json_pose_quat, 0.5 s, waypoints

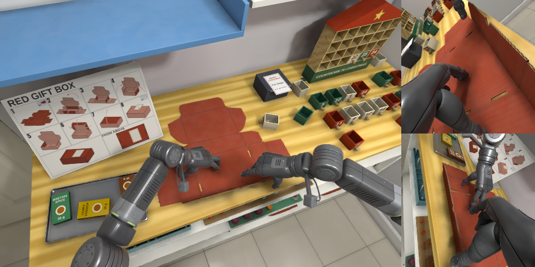R 437 -142 93, 8 8 -99, 52 85 11, 62, tips 15 -6 124, 15 100 125, 6 44 75, -10 41 66, -21 39 60. L 542 19 15, 7 -2 -100, -12 99 -3, 96, tips 15 13 122, 23 -106 124, 6 -106 125, -10 -40 66, -22 -39 60. Base. Camera 188 117 795, 55 -14 -83, -22 -97 2
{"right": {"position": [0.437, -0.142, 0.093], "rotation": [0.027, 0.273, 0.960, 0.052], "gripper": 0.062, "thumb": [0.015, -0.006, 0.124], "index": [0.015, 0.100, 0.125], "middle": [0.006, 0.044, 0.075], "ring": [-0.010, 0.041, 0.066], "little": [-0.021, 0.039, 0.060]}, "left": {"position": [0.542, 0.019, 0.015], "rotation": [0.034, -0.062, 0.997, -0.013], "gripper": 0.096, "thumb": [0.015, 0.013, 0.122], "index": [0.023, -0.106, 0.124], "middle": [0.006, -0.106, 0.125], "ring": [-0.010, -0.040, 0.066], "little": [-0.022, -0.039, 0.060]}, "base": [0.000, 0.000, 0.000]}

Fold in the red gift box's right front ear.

{"right": {"position": [0.428, -0.165, 0.095], "rotation": [0.009, 0.091, 0.995, 0.042], "thumb": [0.015, -0.005, 0.124], "ring": [-0.010, 0.040, 0.066]}, "left": {"position": [0.540, 0.024, -0.001], "rotation": [0.027, -0.063, 0.998, 0.004], "gripper": 0.089, "thumb": [0.015, 0.008, 0.123], "middle": [0.006, -0.092, 0.128], "little": [-0.021, -0.039, 0.059]}}
